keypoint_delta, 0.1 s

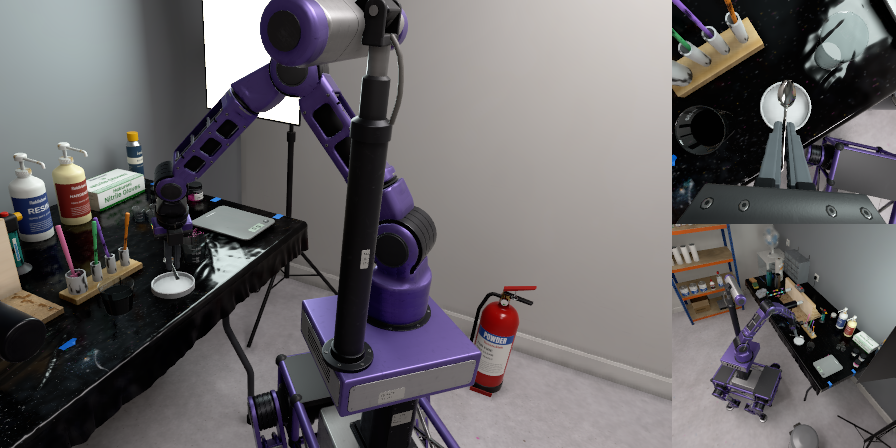R -346 597 978, -14 96 24, 88 1 47, 5. Camera 1444, 3 43 90, 100 -7 0

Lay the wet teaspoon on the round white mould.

R501507501504500502495500497
